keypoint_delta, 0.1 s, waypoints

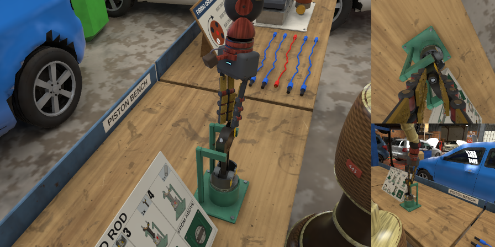R 87 522 627, -8 98 -18, 58 -10 -81, 21. Base. Camera 814, -3 65 76, 100 5 0

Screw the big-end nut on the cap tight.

R500499499495499490504503511 B499500500
